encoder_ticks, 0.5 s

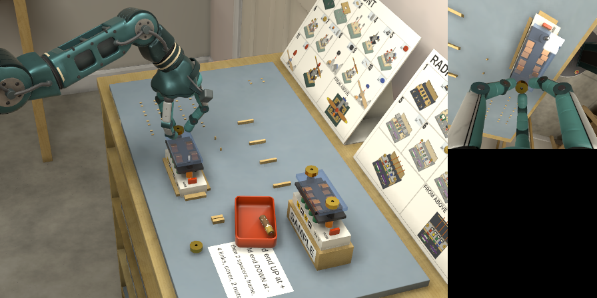R joints 7 19 83 -17 -66 -153, 544 -90 940, 0 0 -100, -85 53 0, 25, tips 0 -21 151, 19 11 152, -17 10 150. Torso joints 824. Base. Camera -174 -954 1737, 56 57 -61, 72 -69 2
2132,2267,2995,1854,1292,303,25,0,-21,151,19,11,152,-17,10,150,824,0,0,2048

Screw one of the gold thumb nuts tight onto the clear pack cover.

2156,2256,3012,1965,1326,121,30,0,-24,152,20,12,152,-20,12,152,824,0,0,2048
